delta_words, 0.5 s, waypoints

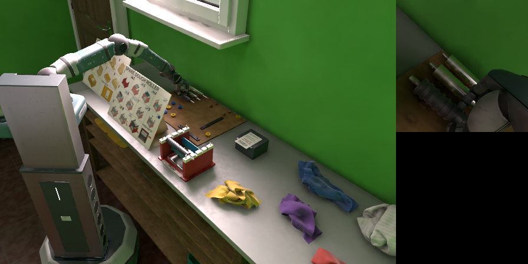R -69 1001 1734, -1 100 1, 77 0 64, 11, tips 15 29 124, 16 66 125, 6 44 72. Base. Camera 1890, 1 59 80, 100 -2 0

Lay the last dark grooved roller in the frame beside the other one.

R right 14 up 89 near 31 tipnear 1 cw 2 close 11t501510497i501490497m500500495 B500500500
